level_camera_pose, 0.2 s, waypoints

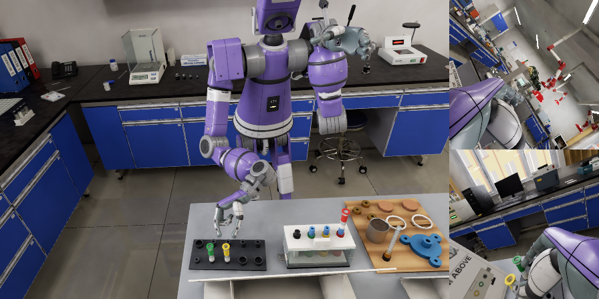R -41 717 575, -11 58 -81, -99 0 14, 15, tips 15 25 124, 16 68 126, 6 43 74, -10 40 66. L 250 202 687, -58 -7 -81, -81 4 58, 96, tips 15 12 123, 21 -106 124, 4 -106 125, -13 -107 122. Base. Camera 1670, -4 58 82, 100 7 0
R490679394489558419401500514015t500500500i500500500m500500500r500500500 L563551422442493419419504558096t500500500i500500500m500500500r500500500 B500500500

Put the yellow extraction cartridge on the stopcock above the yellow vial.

R490679394488557419401500514015i500499500
